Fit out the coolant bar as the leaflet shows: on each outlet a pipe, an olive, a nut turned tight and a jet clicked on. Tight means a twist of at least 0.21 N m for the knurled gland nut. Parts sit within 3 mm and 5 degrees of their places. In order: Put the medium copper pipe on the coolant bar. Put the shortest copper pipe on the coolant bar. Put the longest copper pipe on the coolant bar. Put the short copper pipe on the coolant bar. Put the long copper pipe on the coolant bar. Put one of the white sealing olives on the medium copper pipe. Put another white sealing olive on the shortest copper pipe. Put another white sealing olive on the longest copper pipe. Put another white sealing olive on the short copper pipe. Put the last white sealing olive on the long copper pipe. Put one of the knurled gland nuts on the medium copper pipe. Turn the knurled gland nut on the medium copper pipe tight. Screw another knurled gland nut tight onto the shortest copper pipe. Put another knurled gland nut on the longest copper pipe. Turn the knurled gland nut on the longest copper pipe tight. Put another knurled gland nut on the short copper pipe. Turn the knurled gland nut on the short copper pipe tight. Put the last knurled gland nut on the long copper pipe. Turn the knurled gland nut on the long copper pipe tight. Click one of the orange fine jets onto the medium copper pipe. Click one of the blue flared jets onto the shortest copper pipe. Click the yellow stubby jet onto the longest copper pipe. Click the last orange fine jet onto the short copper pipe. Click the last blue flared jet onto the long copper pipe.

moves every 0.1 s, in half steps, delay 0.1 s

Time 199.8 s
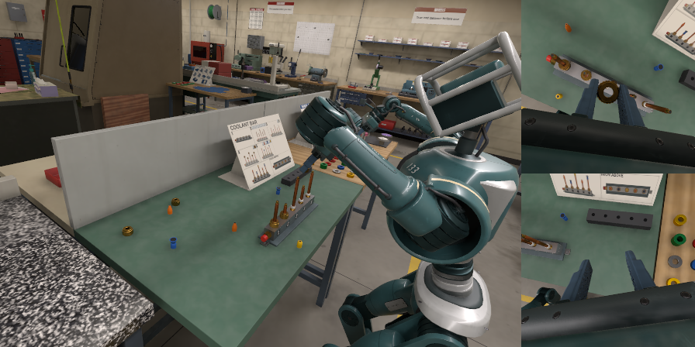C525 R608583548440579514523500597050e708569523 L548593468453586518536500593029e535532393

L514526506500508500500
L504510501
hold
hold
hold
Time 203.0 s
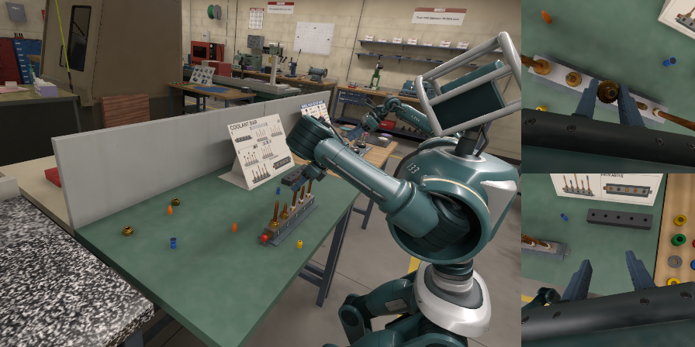C525 R608583548440579514523500597050e708569523 L543616472454587520540500592029e531545399

L503578500e498536521
L500558500500504500500e498528513
L500530500500514500500
L501510501500528500500
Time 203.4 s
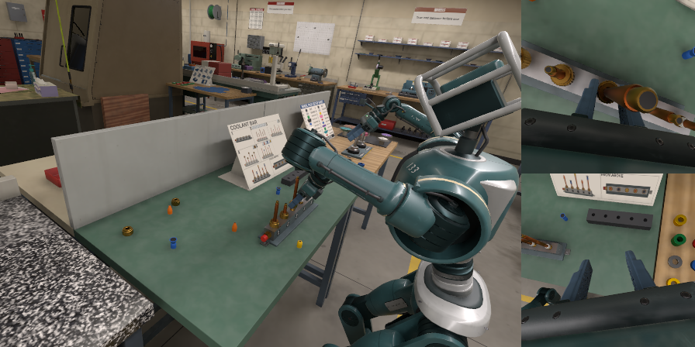C525 R608583548440579514523500597050e708569523 L544633472454587520541500591029e531553403

L500504503500534500500
L499504501500534500500
L499504501500522500500
hold
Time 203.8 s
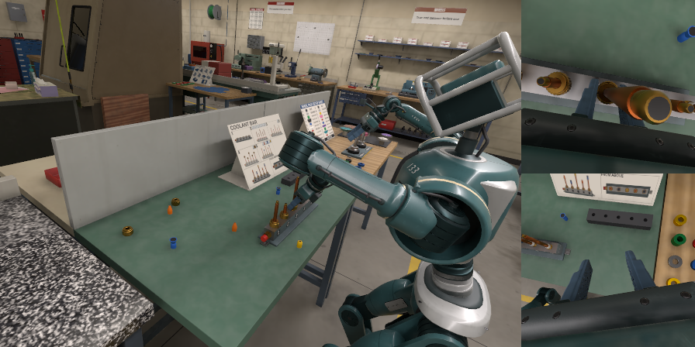C525 R608583548440579514523500597050e708569523 L544633472460587530560500580029e528553398

hold
L499504501500500500510
L499504501500500500507
hold
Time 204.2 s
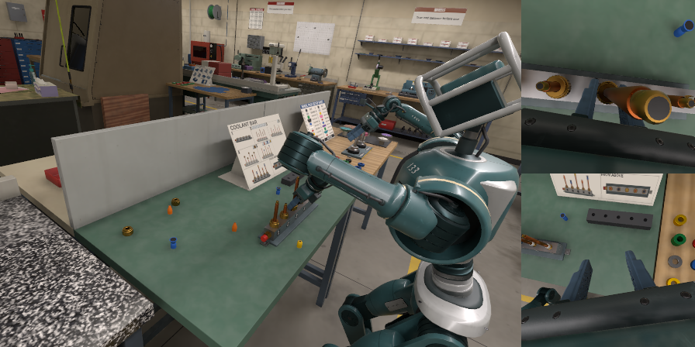C525 R608583548440579514523500597050e708569523 L544633472461587531563500578032e528553398

hold
L500498497501500501500
L494500491508500511500
L492502483517500520500
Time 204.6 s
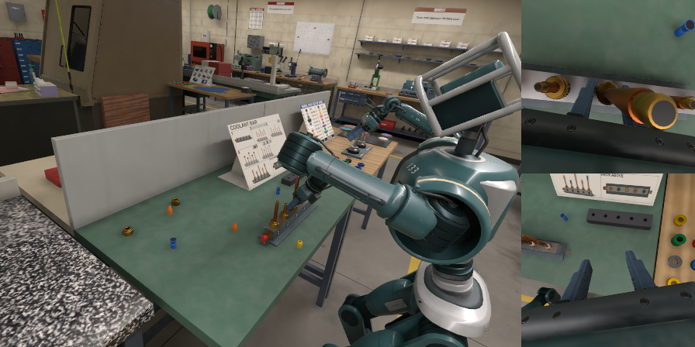C525 R608583548440579514523500597050e708569523 L544634472461586531563500578036e528553398

L507500476521500524500
L522500471518498524500e508502520
L528500489511498517500e516502534
L521500516e518504536
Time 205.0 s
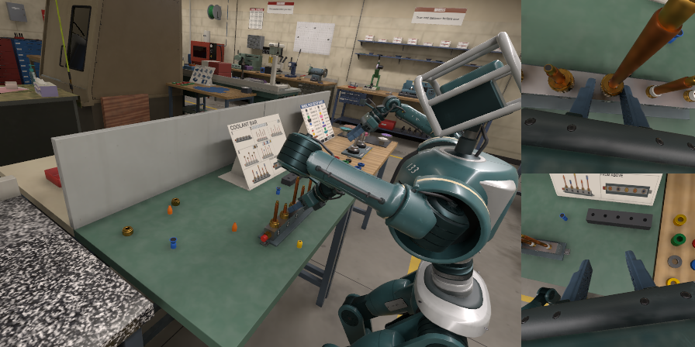C525 R608583549440579514523500597050e708569523 L546634469449574543563499577037e528554399

L485500545e510502519
L448500553e497500497
L447498532e489498480
L469498494
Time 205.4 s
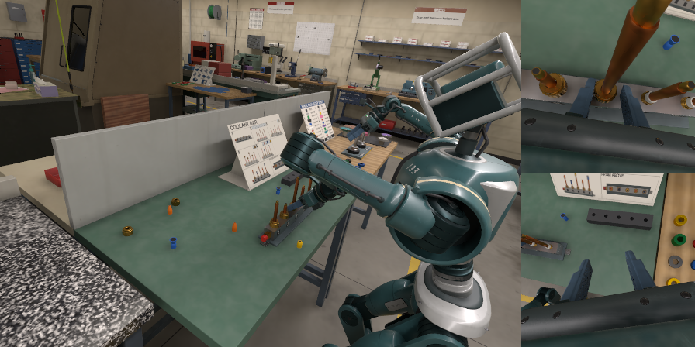C525 R608583548440579514523500597050e708569523 L543634474445572542562501579037e530555403

L513498456
L552500447
L553502468e510498519
L531502506
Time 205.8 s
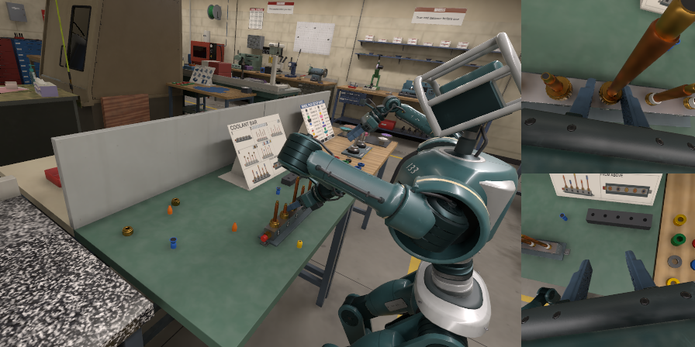C525 R608583549440579514523500597050e708569523 L545634470446572544563500578037e528555400

L487500544
L448500553
L447498532
L469498494e486492471
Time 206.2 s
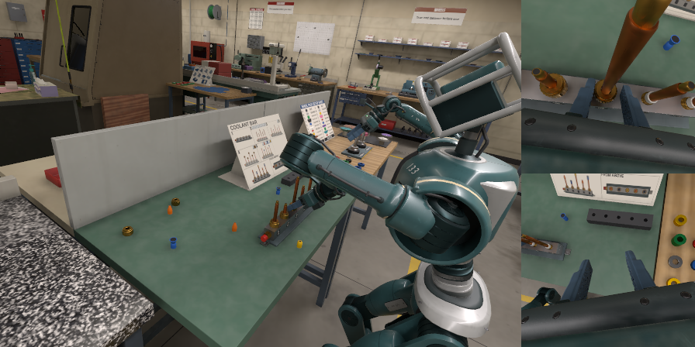C525 R608583548440579514523500597050e708569523 L543634474445572542562501579037e530555403

L513500456e492490480
L552500447e500496500
L554502467e508502517
L531500506e514506528
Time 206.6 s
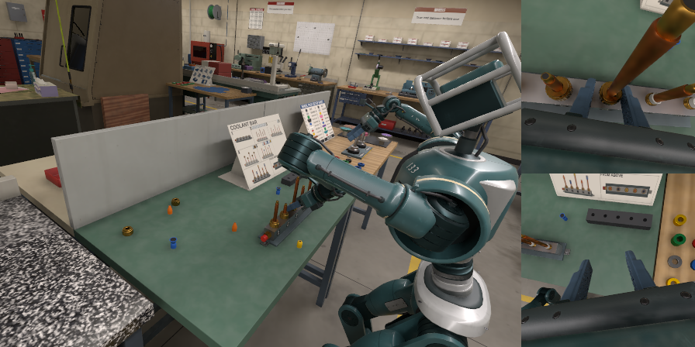C525 R608583549440579514523500597050e708569523 L545634470446572544563500578037e528554400

L487500544e508504517
L447500554
L447500532
L470498492
